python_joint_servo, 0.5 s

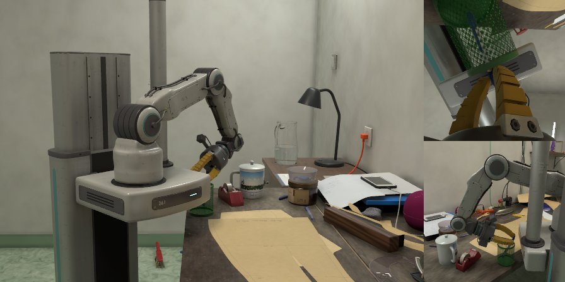R joints -98 66 87 95 10, 25 247 123, 13 -92 -37, 98 7 16, 15. Torso joints 509. Camera 1064 -759 478, -68 72 -16, 72 69 0
arm.servo_j([-1.706, 1.146, 1.519, 1.664, 0.173])
arm.gripper.move(0.015)
torso.move(0.509)

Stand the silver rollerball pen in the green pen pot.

arm.servo_j([-1.707, 1.143, 1.521, 1.662, 0.172])
arm.gripper.move(0.027)
